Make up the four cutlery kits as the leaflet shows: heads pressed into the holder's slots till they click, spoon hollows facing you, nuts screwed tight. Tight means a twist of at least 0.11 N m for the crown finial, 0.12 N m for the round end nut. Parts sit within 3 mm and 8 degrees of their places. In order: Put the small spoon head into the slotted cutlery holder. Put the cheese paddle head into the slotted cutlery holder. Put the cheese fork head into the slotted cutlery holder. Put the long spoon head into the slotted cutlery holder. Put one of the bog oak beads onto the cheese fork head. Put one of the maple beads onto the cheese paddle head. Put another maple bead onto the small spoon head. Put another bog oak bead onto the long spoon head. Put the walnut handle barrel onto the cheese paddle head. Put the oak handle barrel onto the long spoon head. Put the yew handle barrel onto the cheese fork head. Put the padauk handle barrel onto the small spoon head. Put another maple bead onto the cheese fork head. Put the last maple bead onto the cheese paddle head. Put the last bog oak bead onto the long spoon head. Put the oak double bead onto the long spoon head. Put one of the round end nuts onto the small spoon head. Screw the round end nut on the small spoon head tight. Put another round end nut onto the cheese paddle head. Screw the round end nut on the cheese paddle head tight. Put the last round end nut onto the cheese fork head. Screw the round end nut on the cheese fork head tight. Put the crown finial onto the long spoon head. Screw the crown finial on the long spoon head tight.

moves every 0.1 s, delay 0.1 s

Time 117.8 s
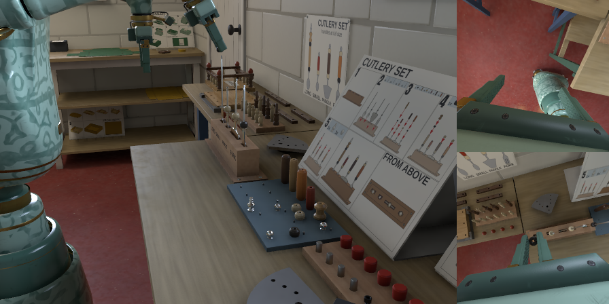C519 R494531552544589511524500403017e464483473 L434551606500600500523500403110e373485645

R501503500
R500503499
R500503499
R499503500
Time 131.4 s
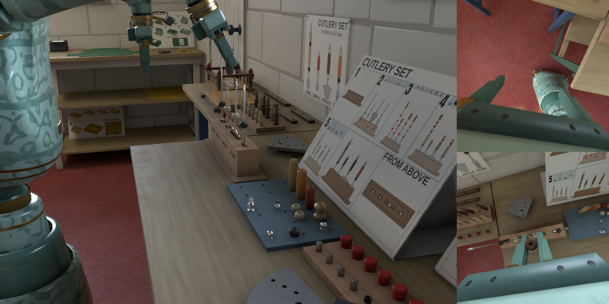C519 R501536519545588511524500403019e466484441 L434551606500600500523500403110e373485645

R505500501
R504501501
R504501501
R504501501
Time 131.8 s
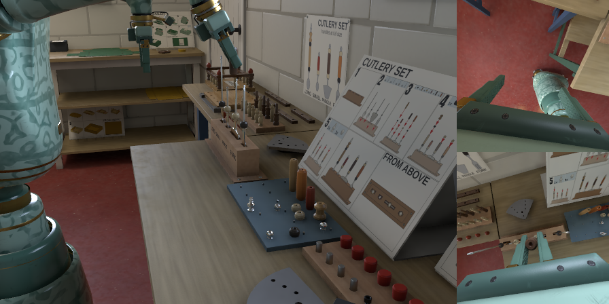C519 R503536520545588511524500403019e467485441 L434551606500600500523500403110e373485645

R503502501
R502503500
R501503499
R500503499
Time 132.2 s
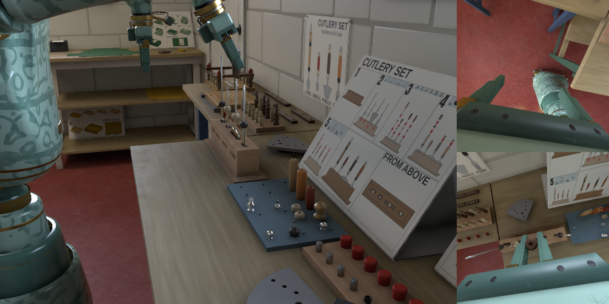C519 R505538520545588511524500403019e467486442 L434551606500600500523500403110e373485645

R499503500
R499503500
R499502500
R500502500
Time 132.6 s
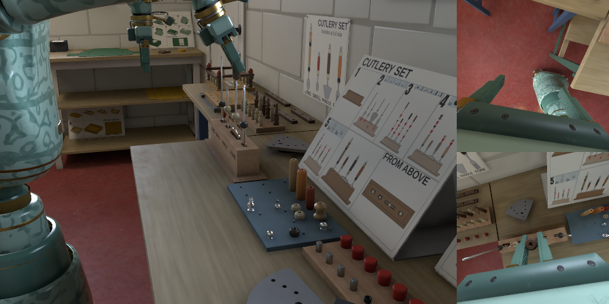C519 R505539520545588511524500403019e467487442 L434551606500600500523500403110e373485645

R500503500
R499503500
hold
hold
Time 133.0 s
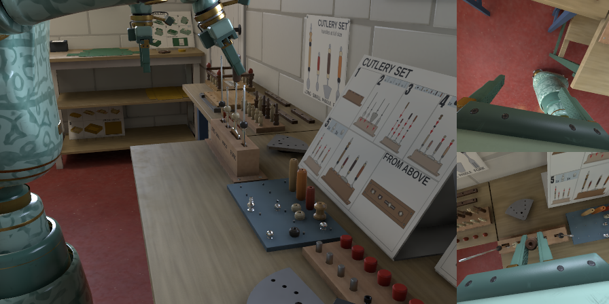C519 R505541521545588511524500403019e467488442 L434551606500600500523500403110e373485645

R500499499
hold
R499502500
R499508500
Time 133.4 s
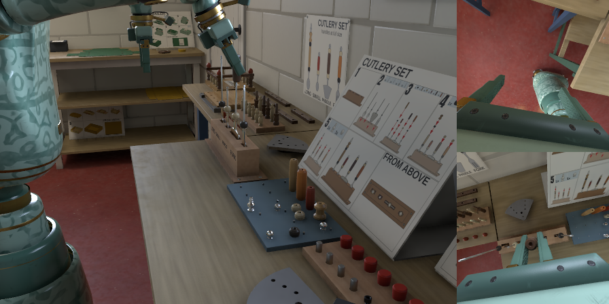C519 R505541520545588511524500403019e467488442 L434551606500600500523500403110e373485645

R499513500
R499516500
R499518500
R499519500
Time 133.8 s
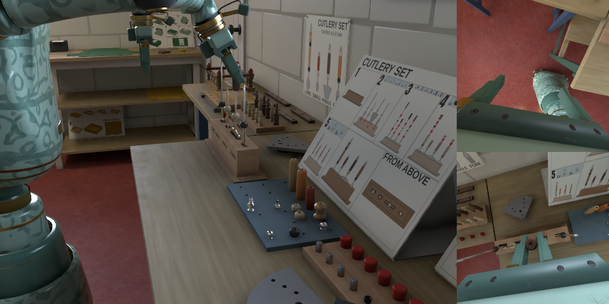C519 R504547520545588511524500403019e468491442 L434551606500600500523500403110e373485645

R498520500
R499519500
R499517500
R499514500
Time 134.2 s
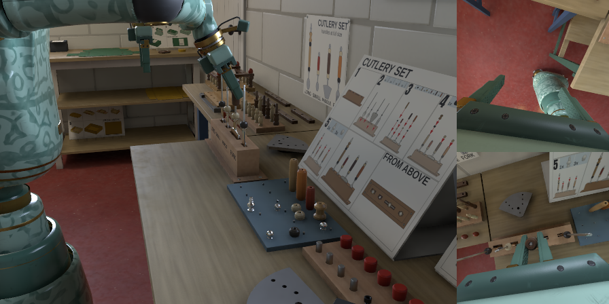C519 R504556521545588511524500403019e468496442 L434551606500600500523500403110e373485645

R499510499
hold
hold
hold
